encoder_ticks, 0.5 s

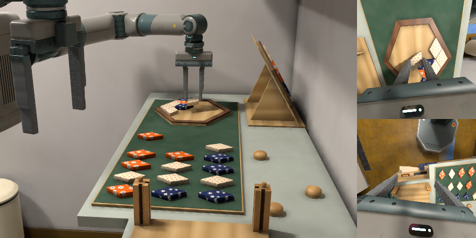R joints 120 46 -91 118 -62 98 -107, 475 -216 263, 0 0 -100, 0 100 0, 128. L joints 111 90 -107 105 -89 94 -56, 439 610 69, 0 -1 -100, -95 -32 1, 40. Torso joints 589. Base. Camera 940 -812 500, -35 88 -32, 93 37 0
3410,2575,1007,3388,1339,3161,832,128,3308,3070,831,3245,1039,3114,1412,40,589,0,0,2048

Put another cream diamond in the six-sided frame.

3410,2575,1007,3388,1339,3161,832,128,3287,3109,856,3137,1014,3119,1525,30,589,0,0,2048
